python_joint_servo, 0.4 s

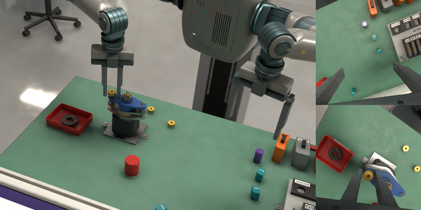R joints 106 28 -96 101 -76 89 -146, 591 -104 150, 0 0 -100, -61 79 0, 32. L joints 119 54 -98 96 108 -103 42, 582 371 265, 0 0 -100, 0 100 0, 128. Torso joints 614. Camera 1545 633 1051, -68 -40 -62, -56 83 8
right.servo_j([1.843, 0.495, -1.680, 1.758, -1.334, 1.547, -2.554])
right.gripper.move(0.032)
left.servo_j([2.074, 0.945, -1.715, 1.670, 1.888, -1.797, 0.741])
left.gripper.move(0.128)
torso.move(0.614)

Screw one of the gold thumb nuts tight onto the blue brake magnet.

right.servo_j([1.842, 0.494, -1.680, 1.757, -1.334, 1.547, -2.429])
right.gripper.move(0.000)
